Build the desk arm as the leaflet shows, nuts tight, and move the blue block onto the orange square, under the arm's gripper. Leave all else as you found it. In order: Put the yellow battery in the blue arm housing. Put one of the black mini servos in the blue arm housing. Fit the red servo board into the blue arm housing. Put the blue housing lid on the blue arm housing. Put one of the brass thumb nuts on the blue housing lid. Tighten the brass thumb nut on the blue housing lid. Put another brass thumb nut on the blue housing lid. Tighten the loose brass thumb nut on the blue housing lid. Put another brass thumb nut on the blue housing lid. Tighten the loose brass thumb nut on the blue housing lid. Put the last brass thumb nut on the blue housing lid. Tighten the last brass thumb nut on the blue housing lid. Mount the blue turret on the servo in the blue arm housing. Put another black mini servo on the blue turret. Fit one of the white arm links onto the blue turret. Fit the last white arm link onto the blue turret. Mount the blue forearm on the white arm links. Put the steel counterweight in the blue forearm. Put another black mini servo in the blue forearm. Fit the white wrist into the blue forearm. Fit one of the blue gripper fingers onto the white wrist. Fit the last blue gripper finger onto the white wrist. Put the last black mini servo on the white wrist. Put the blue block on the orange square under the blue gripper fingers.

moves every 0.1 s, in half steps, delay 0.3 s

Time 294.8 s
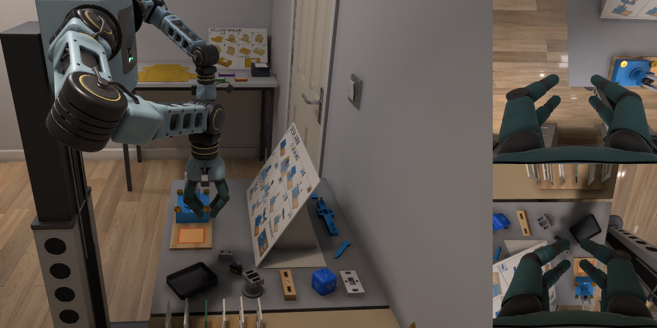C526 R483639467500600501400500493013t518486631i519515631m481515631r481485631e445561405 L472639612500600500507500400044t518530631i519470631m481469631r481531631e418551655

hold
B503500500
B511500500
B522500500
B533500500
B543500499
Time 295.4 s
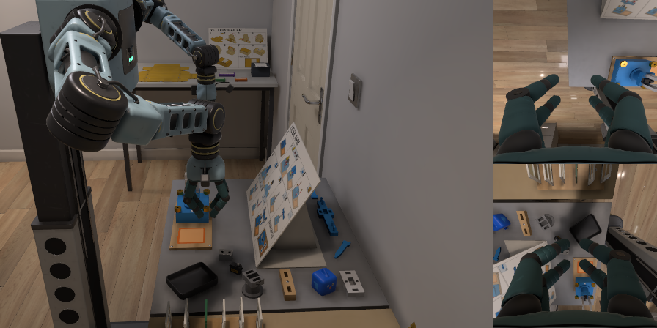C526 R483639467500600500400500493013t518486631i519515631m481515631r481485631e447561405 L472638612500600500507500400044t518530631i519470631m481469631r481531631e419551655

B550499499
B554499499
B555499500
R496500498 B553500500
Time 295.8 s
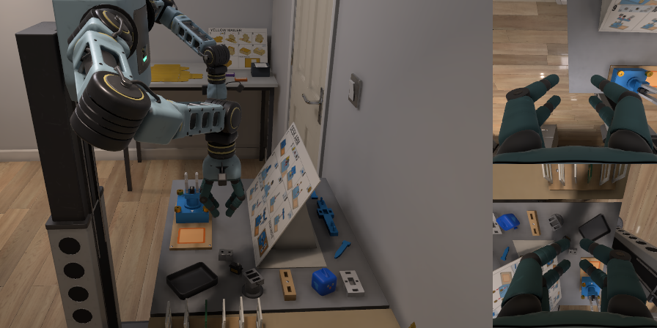C526 R497639468500600500400500493013t518486631i519515631m481515631r481485631e463561406 L487638613500600500507500400044t518530631i519470631m481469631r481531631e436551656

B548500500
B540500499
B530500499
B519500500
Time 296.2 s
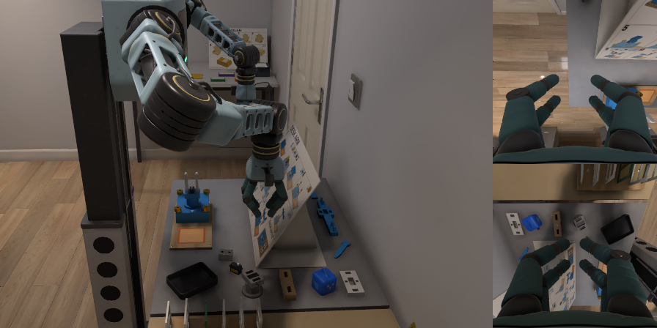C526 R520639469500600500400500493013t518486631i519515631m481515631r481485631e484561407 L510639614500600500507500400044t518530631i519470631m481469631r481531631e457551658

hold
hold
hold
hold
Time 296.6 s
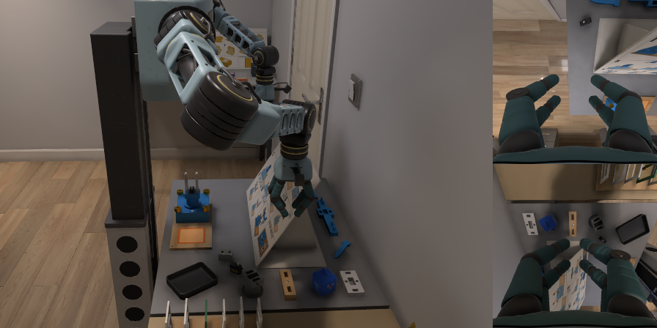C526 R531639470500600500400500493013t518486631i519515631m481515631r481485631e493560407 L521639615500600500507500400044t518530631i519470631m481469631r481531631e466551658

hold
hold
hold
hold
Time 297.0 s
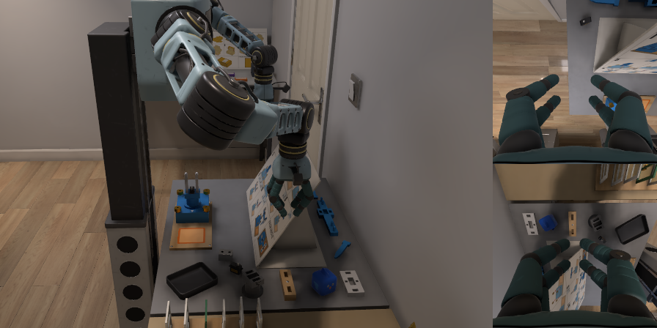C526 R530639470500600500400500493013t518486631i519515631m481515631r481485631e493561408 L519638615500600500507500400044t518530631i519470631m481469631r481531631e466551658

hold
R496500500 L496500500
R498510500e502510500 L498508500e502512500
R500524500e502524500 L500524500e502526500
